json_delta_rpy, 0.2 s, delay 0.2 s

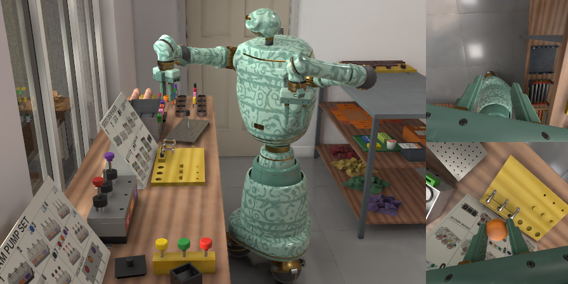R 622 -116 248, -1 0 -100, -9 100 0, 31. L 459 402 227, 0 0 -100, 50 -87 0, 47. Base. Camera 1838 1328 807, -66 -65 -37, -70 72 0

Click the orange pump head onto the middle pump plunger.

{"right": {"grip": 0.19}, "base": {"forward": 9.5, "left": 23.1, "turn_left": -1.2}}
